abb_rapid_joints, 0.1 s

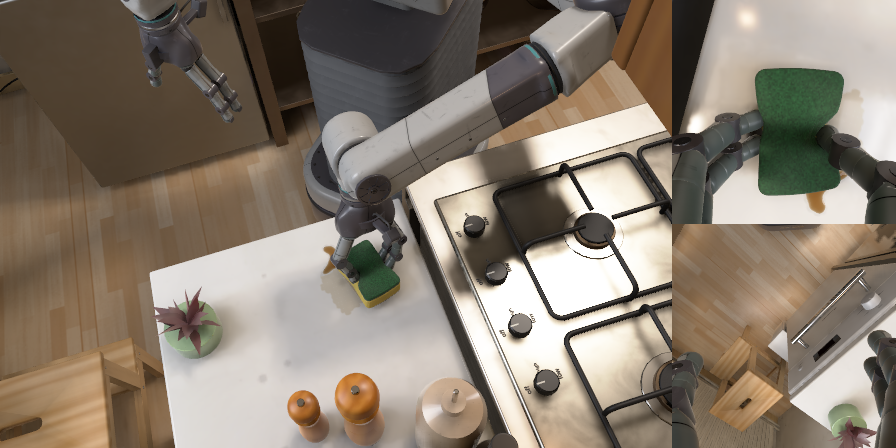R joints 129 29 -89 103 114 -97 -14, 562 -60 204, 0 0 -100, 0 100 0, 126, tips 0 -75 146, 12 74 147, -12 74 147. L joints -43 134 49 96 -87 70 15, 629 284 28, 23 19 -95, 85 -51 10, 41, tips 0 35 146, 12 -23 147, -12 -22 147. Torso joints 153. Camera 1008 533 951, -39 -32 -86, -48 87 -10
T_ROB_R: MoveAbsJ [128.8,29.0,-89.1,103.4,113.7,-97.2,-13.9], vmax, fine, tool0;
T_ROB_R: g_MoveTo 126.1;
T_ROB_R: Set_thumb [0.0,-74.9,145.6];
T_ROB_R: Set_index [11.5,73.6,146.7];
T_ROB_R: Set_middle [-11.5,73.6,146.7];
T_ROB_L: MoveAbsJ [-42.6,133.9,49.1,96.5,-87.1,70.2,14.9], vmax, fine, tool0;
T_ROB_L: g_MoveTo 40.6;
T_ROB_L: Set_thumb [0.0,35.0,146.4];
T_ROB_L: Set_index [11.5,-22.9,146.9];
T_ROB_L: Set_middle [-11.5,-22.5,146.9];
Set_torso [152.8];

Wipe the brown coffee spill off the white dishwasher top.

T_ROB_L: MoveAbsJ [-41.9,135.0,49.0,99.3,-86.9,70.8,18.1], vmax, fine, tool0;
T_ROB_L: g_MoveTo 25.6;
T_ROB_L: Set_thumb [0.0,28.0,145.6];
T_ROB_L: Set_index [11.5,-19.4,146.2];
T_ROB_L: Set_middle [-11.5,-18.5,146.0];
